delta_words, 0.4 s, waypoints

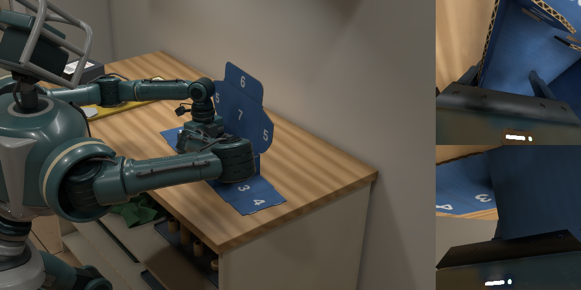R 68 920 1485, 67 61 42, -52 -1 85, 3. L -38 945 1574, 4 99 -14, 76 6 64, 93. Base. Camera 964, 0 50 87, 100 0 0

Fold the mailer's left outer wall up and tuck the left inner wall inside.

R left 7 down 17 near 3 tipnear 2 ccw 6 tipleft 1 close 3 L left 15 down 8 near 12 tipnear 1 ccw 5 tipleft 2 close 2 B500500500
